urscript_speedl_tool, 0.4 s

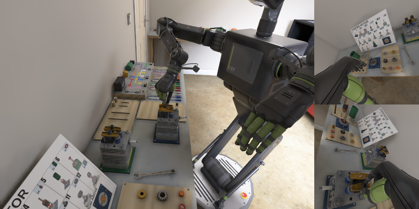R 54 475 717, -1 100 -1, -62 -1 -79, 1, tips 15 35 124, 16 59 126, 7 44 64, -9 41 57, -21 41 52. L 259 313 329, 0 100 0, 90 0 43, 96, tips 15 12 123, 21 -106 124, 4 -106 125, -13 -107 122, -28 -104 102. Base. Camera 652, 1 56 83, 100 -2 0

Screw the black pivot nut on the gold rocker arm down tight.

speedl(in_tool([0.002, 0.000, 0.000, -0.02, -0.02, 1.91]), a=5) # right
rq_move(255) # right
set_thumb([0.000, 0.000, 0.000]) # right
set_index([0.000, 0.000, 0.000]) # right
set_middle([0.000, 0.003, -0.003]) # right
set_ring([-0.001, 0.006, -0.003]) # right
set_little([0.000, 0.000, 0.000]) # right
speedl(in_tool([0.000, 0.000, 0.000, 0.00, 0.00, 0.00]), a=5) # left
rq_move(0) # left
set_thumb([0.000, 0.000, 0.000]) # left
set_index([0.000, 0.000, 0.000]) # left
set_middle([0.000, 0.000, 0.000]) # left
set_ring([0.000, 0.000, 0.000]) # left
set_little([0.000, 0.000, 0.000]) # left
set_base([0.000, 0.000, 0.000])
